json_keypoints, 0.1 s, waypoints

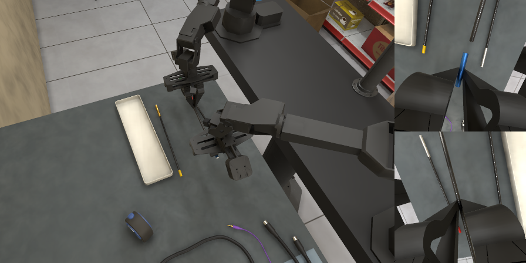R 413 -112 93, 0 22 -98, 100 -4 -1, 5. L 422 65 94, 0 -13 -99, -100 3 0, 7. Camera 632 361 737, -25 -49 -84, -92 39 4
{"right": {"points": [413.1, -138.5, 210.2, 400.8, -112.0, 93.2, 425.6, -112.9, 93.0]}, "left": {"points": [422.7, 81.0, 213.3, 408.5, 65.2, 94.4, 435.8, 64.4, 94.4]}}

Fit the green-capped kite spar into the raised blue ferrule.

{"right": {"points": [412.4, -135.6, 209.8, 402.8, -108.8, 92.8, 422.8, -109.5, 92.7]}, "left": {"points": [421.4, 75.2, 211.9, 410.9, 59.7, 92.9, 430.9, 59.1, 92.9]}}
